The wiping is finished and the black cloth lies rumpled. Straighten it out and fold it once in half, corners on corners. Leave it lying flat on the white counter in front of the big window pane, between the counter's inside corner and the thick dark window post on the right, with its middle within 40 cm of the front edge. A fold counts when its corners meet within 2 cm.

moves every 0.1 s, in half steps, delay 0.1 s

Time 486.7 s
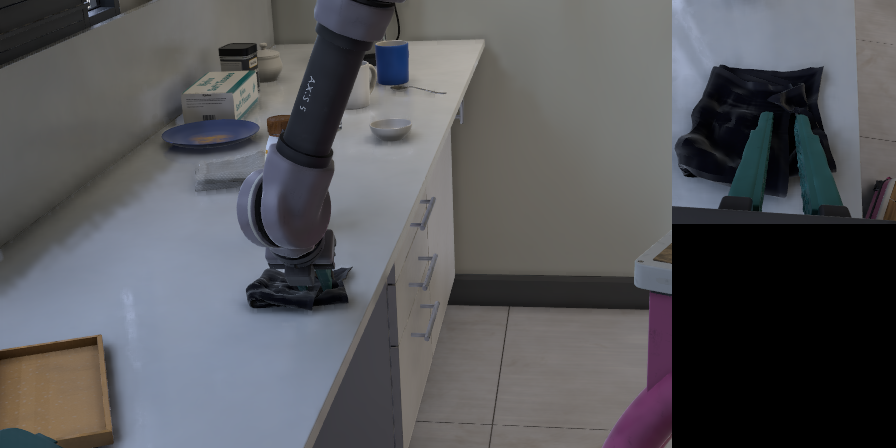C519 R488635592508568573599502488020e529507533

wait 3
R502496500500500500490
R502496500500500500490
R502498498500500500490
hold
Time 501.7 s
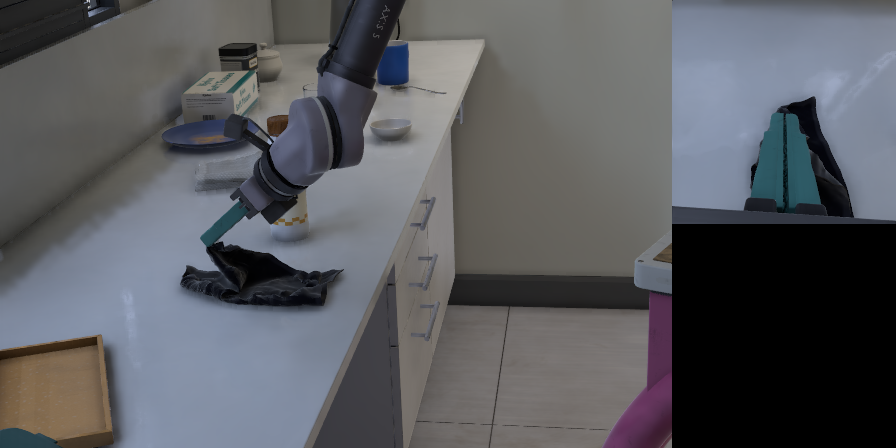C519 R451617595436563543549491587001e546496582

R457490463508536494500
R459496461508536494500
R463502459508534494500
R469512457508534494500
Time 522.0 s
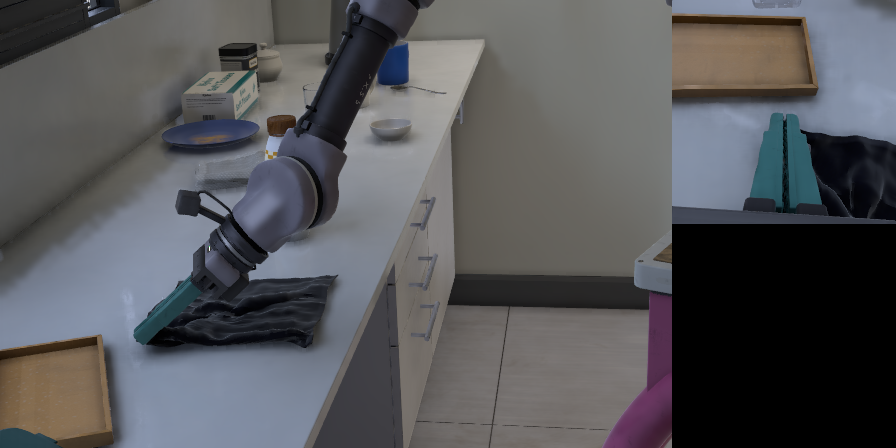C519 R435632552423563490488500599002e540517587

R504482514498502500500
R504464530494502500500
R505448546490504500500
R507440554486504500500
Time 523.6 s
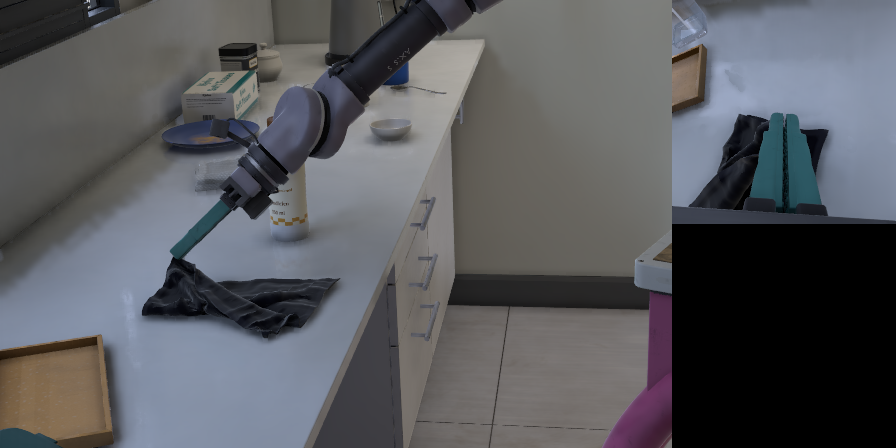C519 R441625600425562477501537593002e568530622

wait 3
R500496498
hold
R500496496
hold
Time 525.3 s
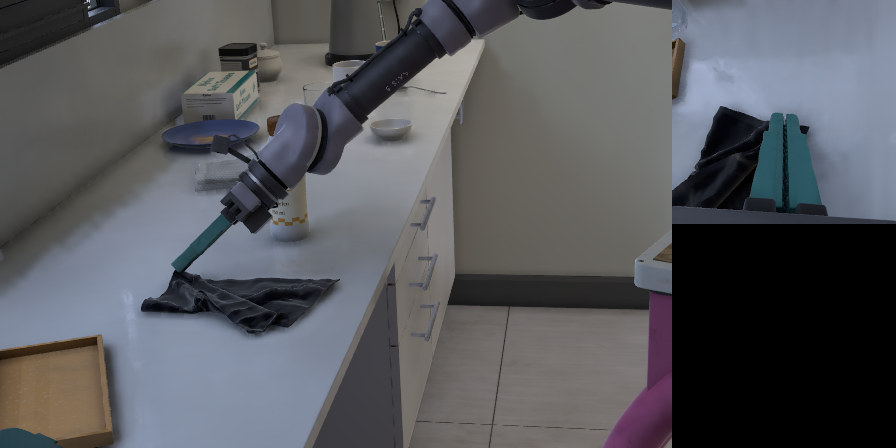C519 R439632606424561477501537593002e568539623

R498496500
R500490498
R500488500500502502505
R500480504
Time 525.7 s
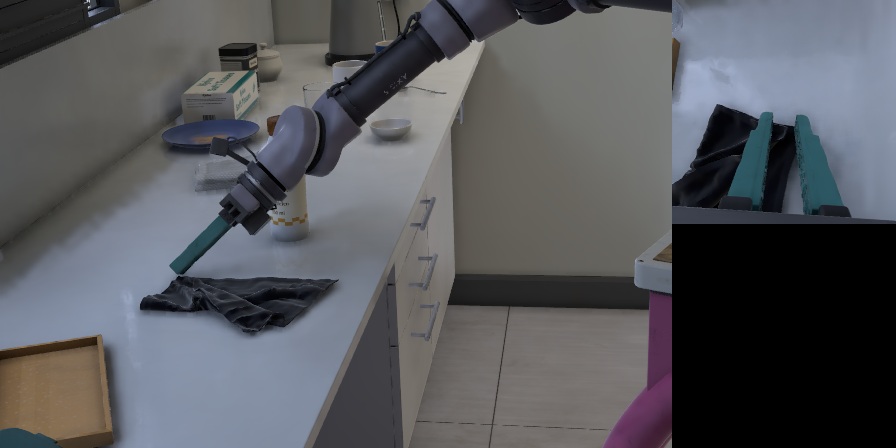C519 R439632607425561476501537593021e568540622

R504470504500500500511
R516458496504502498500
R530452482508506498509
R549454463514508498500
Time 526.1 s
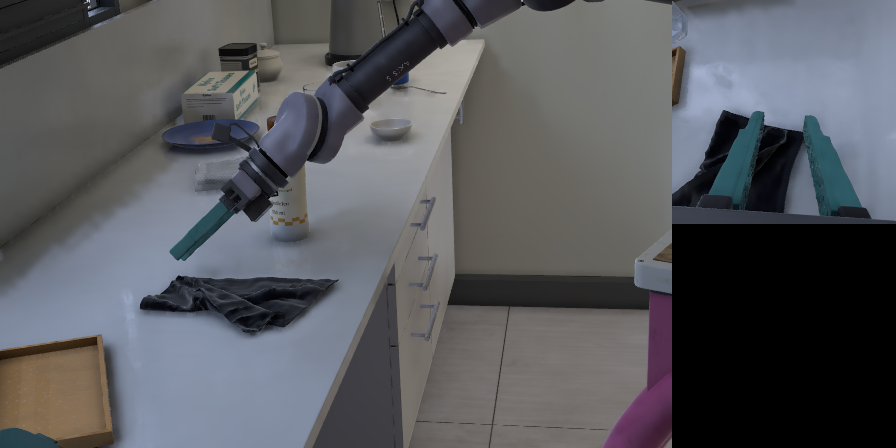C519 R440626608424561478503536593037e570534623

R563462447518512498510e504388472
R569464439520514498500
R571464437520512498509
R571464441520512496500
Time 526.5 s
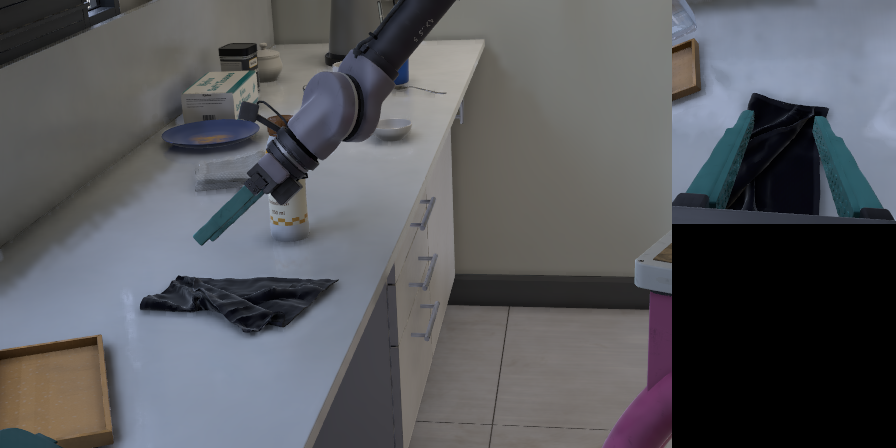C519 R453618597423564492511525596056e571511617

R571464439520514496510
R569464439520514496500
R569466441520514496506e479422416
R559470449516512496500e481438426
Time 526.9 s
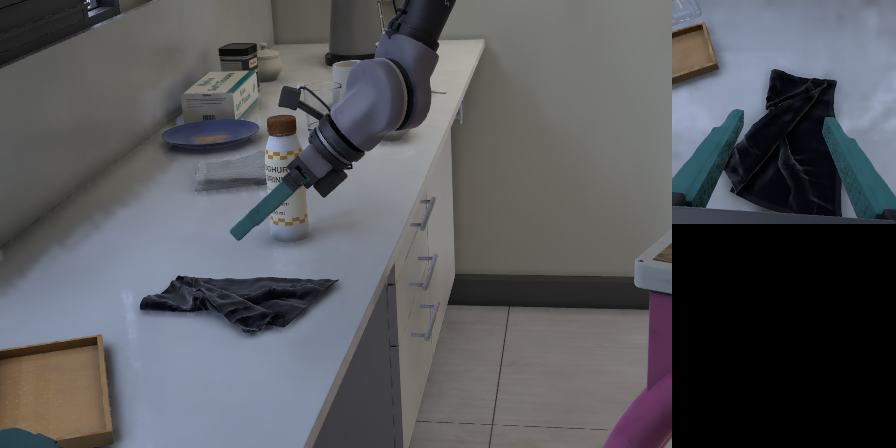C519 R468610584425565510521510597075e568490603

R545476461514508498500e487458442
R524488478
R508494490502502500500
hold
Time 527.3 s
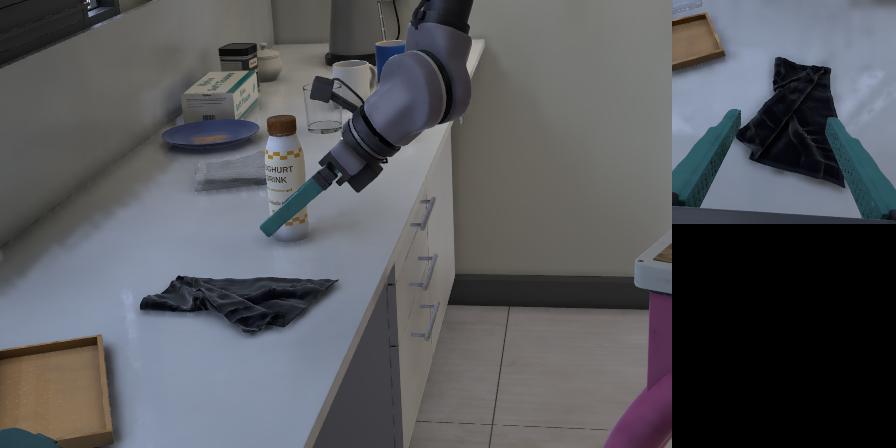C519 R478605576427565521527500596080e565480591

hold
R490516488500506498488
R482536476500514498469
R475550464500522500500
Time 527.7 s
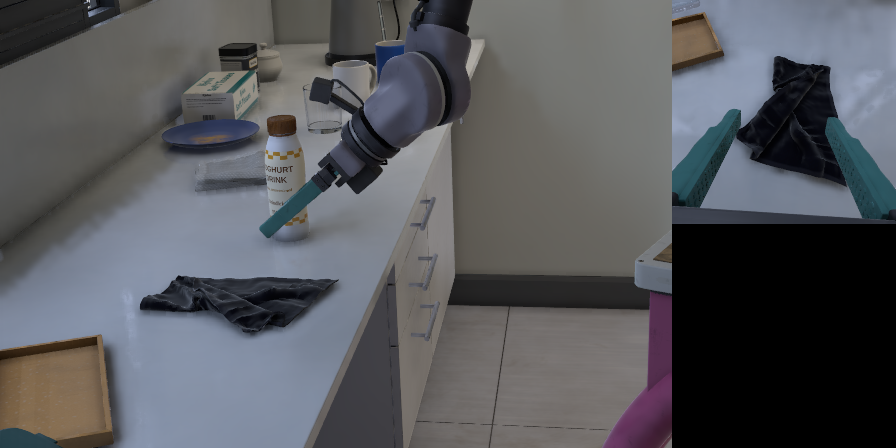C519 R477607575428565522529500596080e563481590

R471560460500526500460
R467564457500526500472
R469564459500526498481
R477556468500522498500
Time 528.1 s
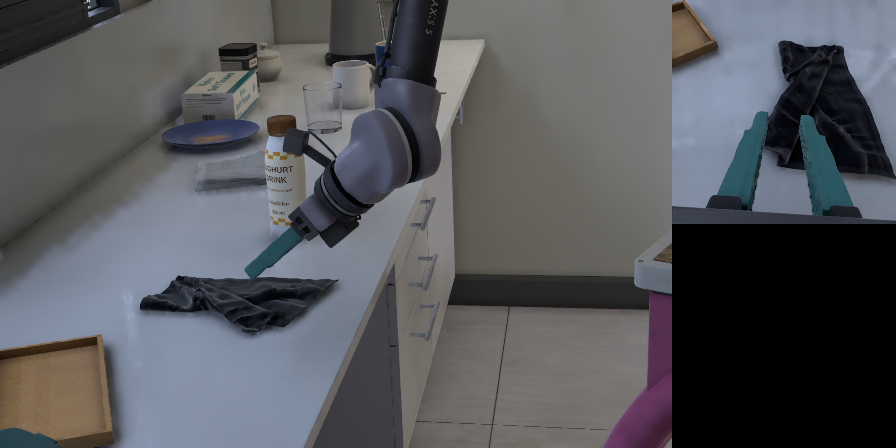C519 R470620567433566534546501589029e547494581

R484546478500514500500
R492536490
R496530496500502500500
R498524500
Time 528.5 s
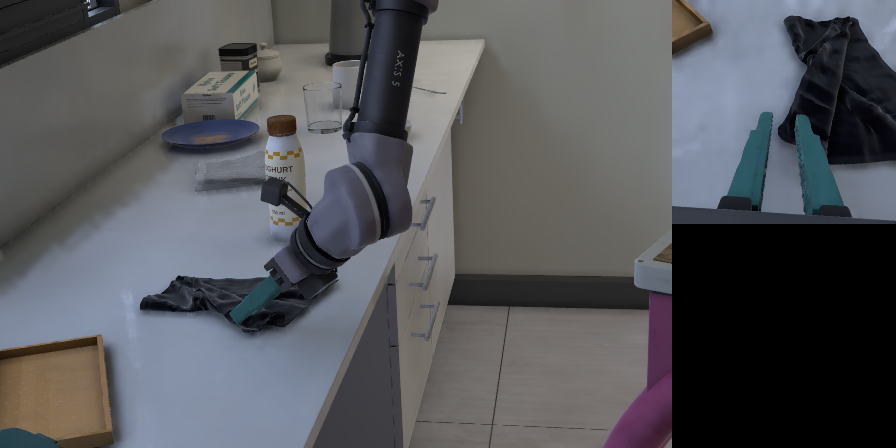C519 R466631562438566542556500583021e537505574

R498516502
R502508500
hold
hold
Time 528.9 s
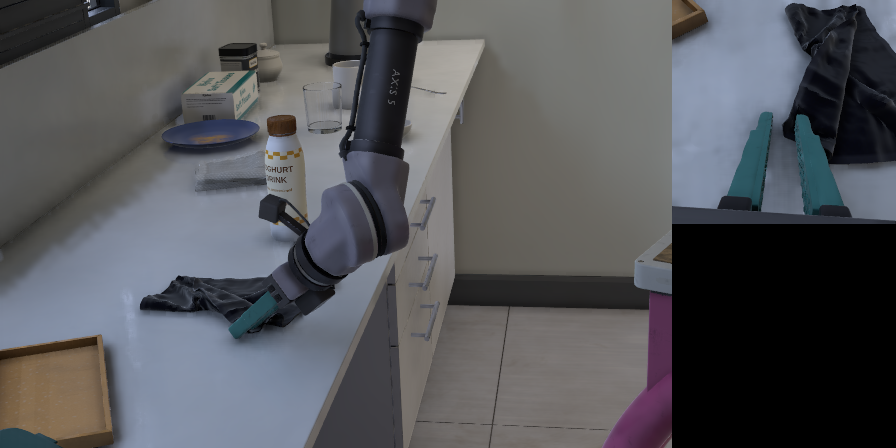C519 R465636562438566542556500583021e536509573

hold
R502500500500500500479
hold
hold
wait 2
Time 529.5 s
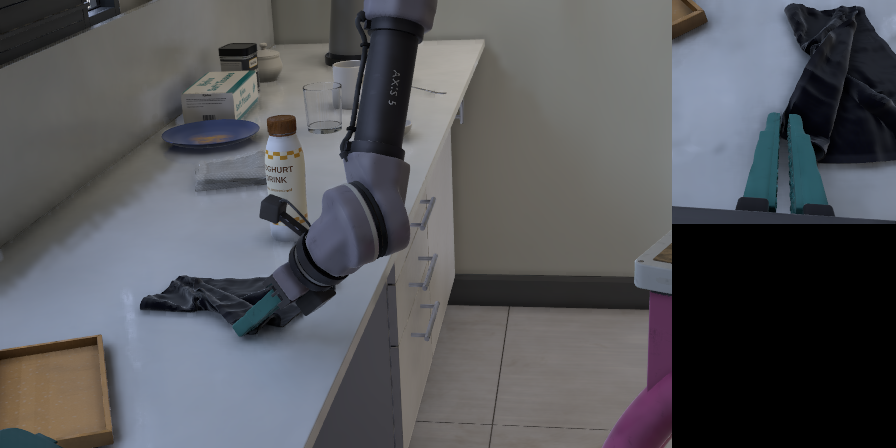C519 R465636563438566542556500583002e536509573

hold
R502494500
R504486502
R508476508
R514468516
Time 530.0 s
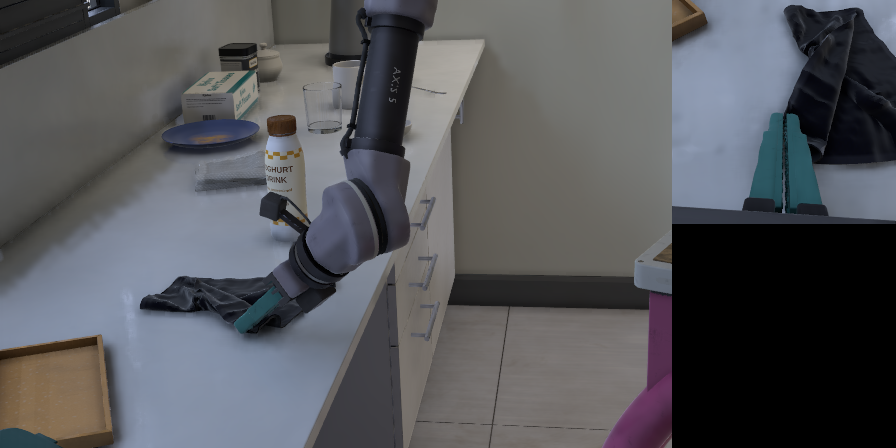C519 R466634563438566542556500583002e536508574

R518468520
R518476518
R512484514
R506492506
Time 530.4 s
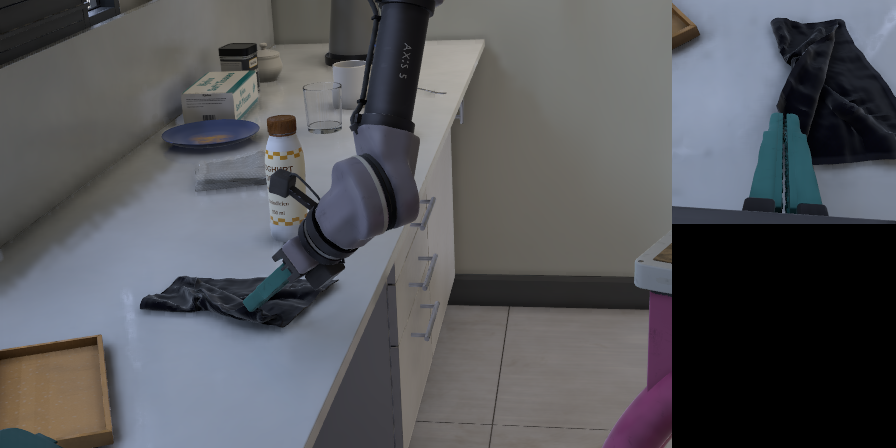C519 R469629567438566542556500583002e540502576

hold
hold
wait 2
R502498500
R502498502
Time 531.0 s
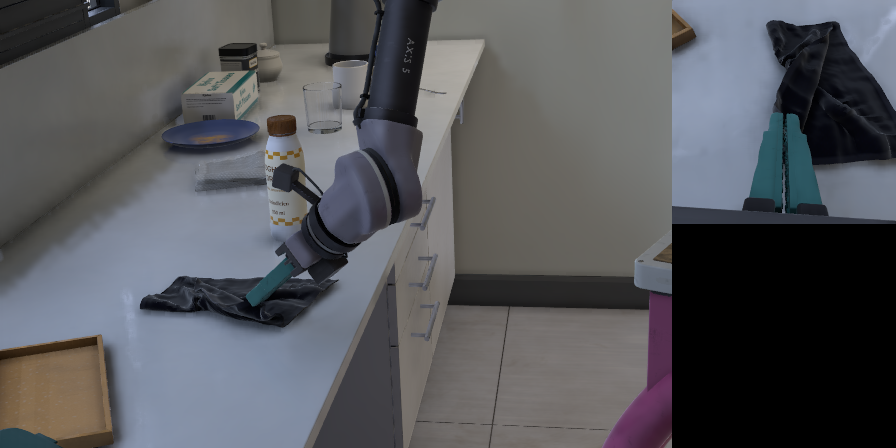C519 R469628568438566542556500583002e541501577

hold
hold
R502496498
R504494500
R512482510494504504500
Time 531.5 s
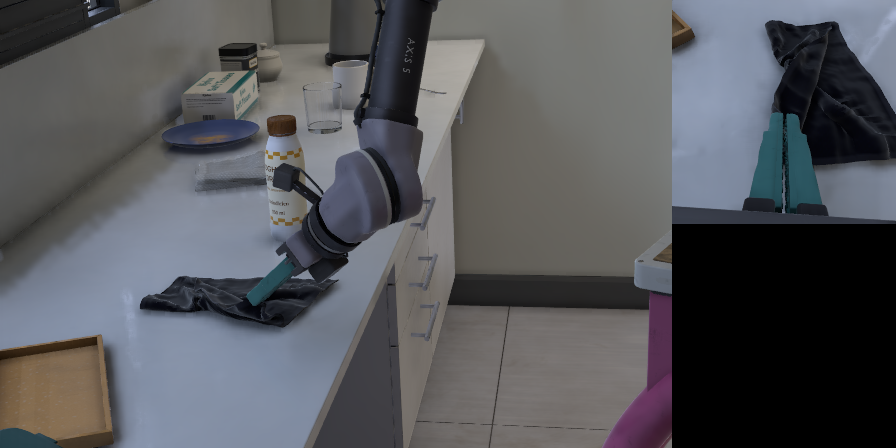C519 R470628568438566542556500583002e541501577

R522470526488506508500e537486559
R533466543482508510500e564500609
R543468555478510510500e586518637
R547480563478510510500e600542646
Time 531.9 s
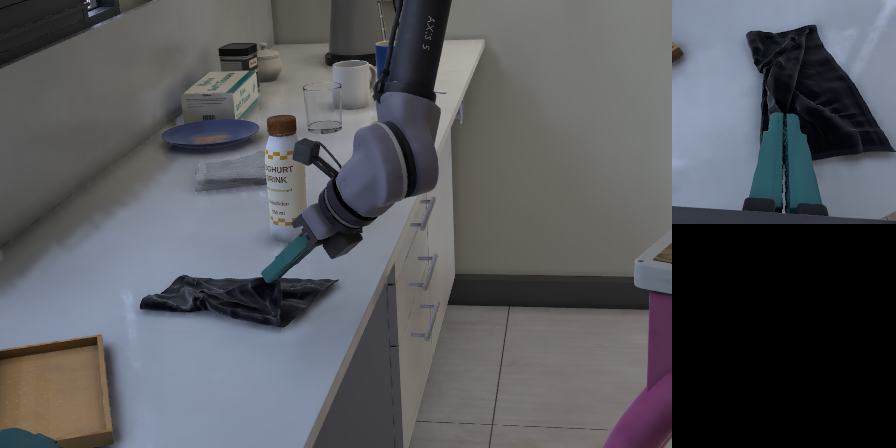C519 R475623575437567539560511579002e549500589

R549498565480510510500e606568644
R549514565482508510500e614594636
R547524561482506510500e620606620
R539524551486506508500e607596590
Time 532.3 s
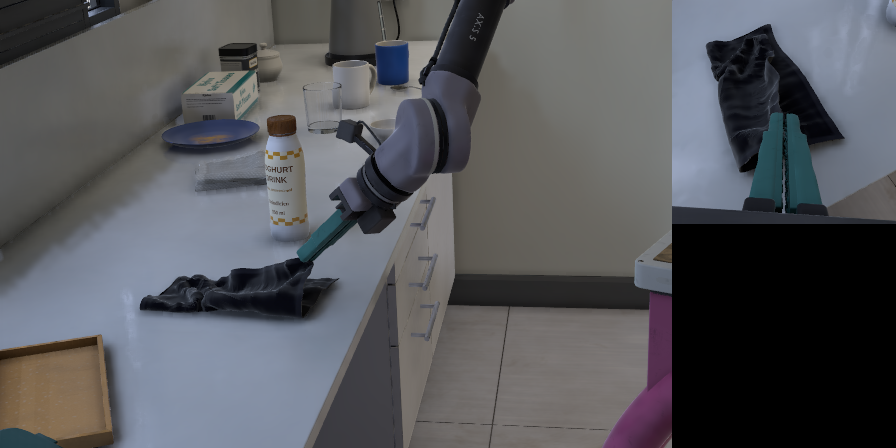C519 R486623589435568533564527572002e572513620

R529518536490504506500e583576559
R516508518494502504500e548542529
hold
hold
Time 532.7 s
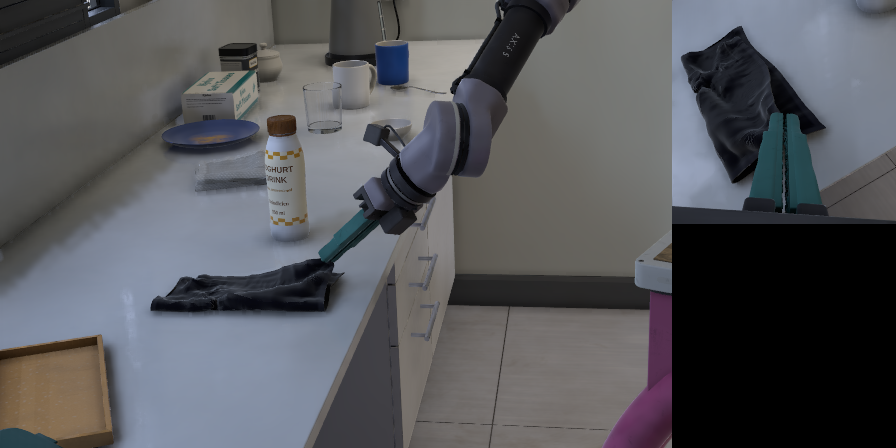C519 R491627596433568530565534568002e591529633

R500500498
hold
R500498498
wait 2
R504502504
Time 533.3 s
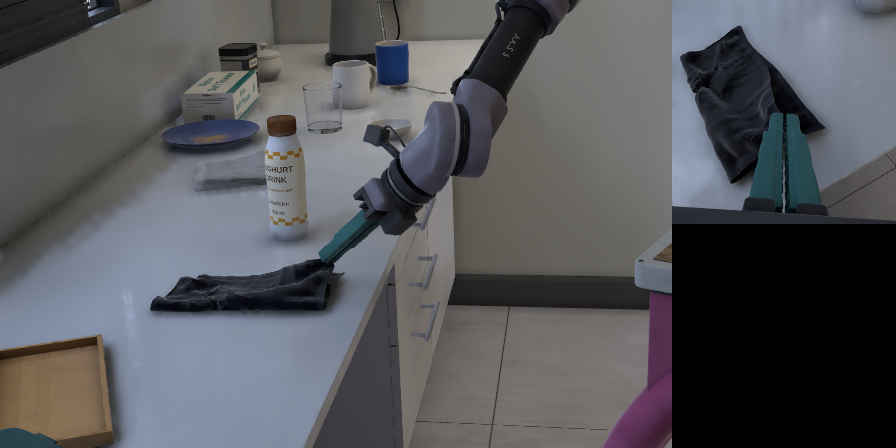C519 R491627597433568530565534568002e591529633

R506506510
R508510516
R510512520
R512514522
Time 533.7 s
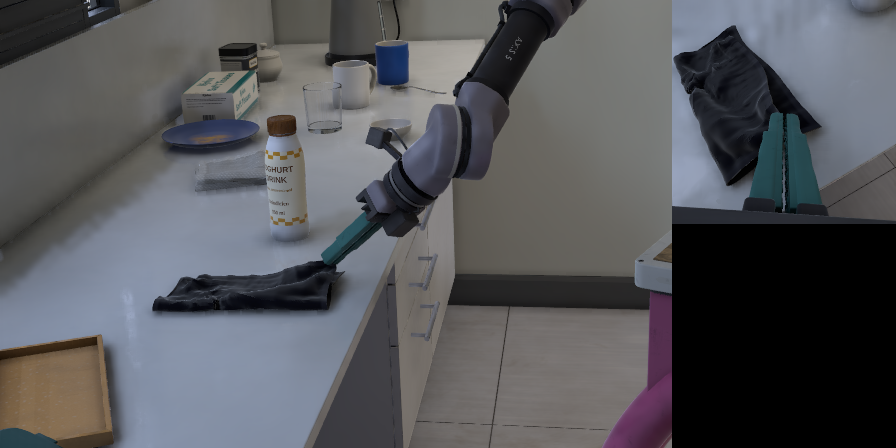C519 R492629599433568530565534568002e593530634

R512516522
R510514520
R508508514500502500518
hold
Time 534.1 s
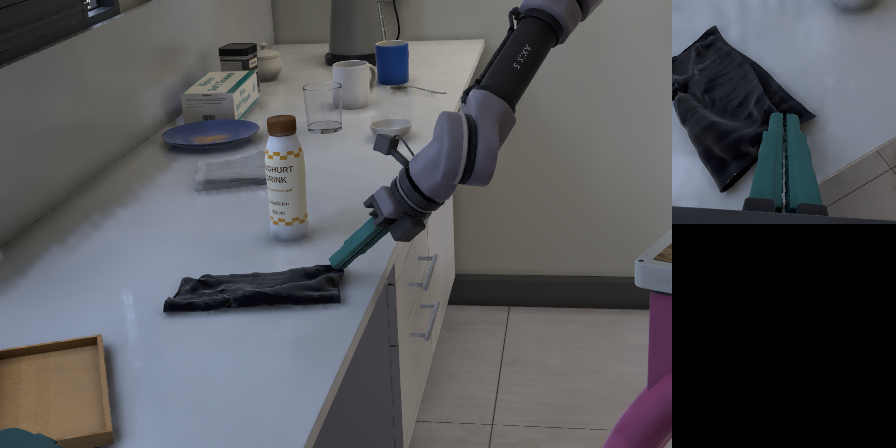C519 R495633604433568530565534568002e597532636

R500496500
R500492498
R502488498500500500505
R504482502
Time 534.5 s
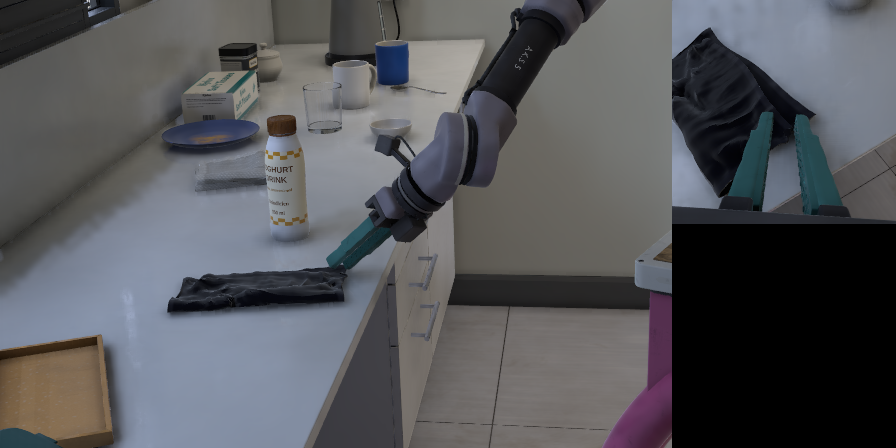C519 R495633605433568530566534567020e598532636

R504472504500498500510
R502462500502496500500
R496458494506494498509
R482458486512488498500
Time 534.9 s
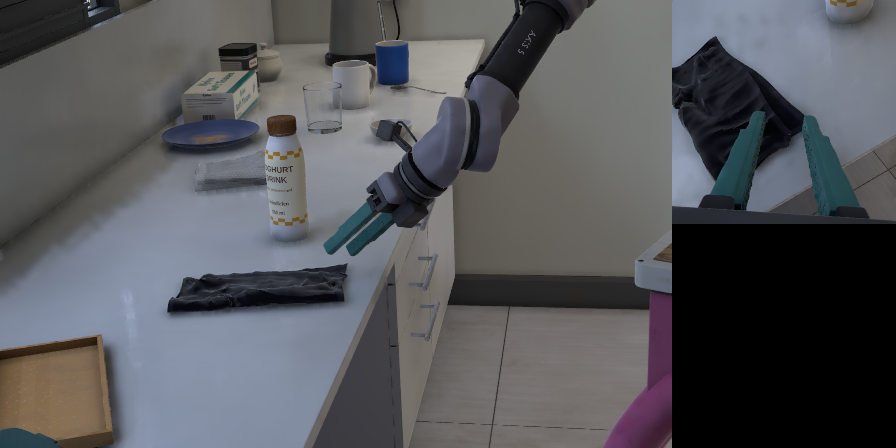C519 R496627606433568530565534568035e599527636

R468458475516480496510
R462460471518476496500
R461462467520474496510
R461462467520474496500
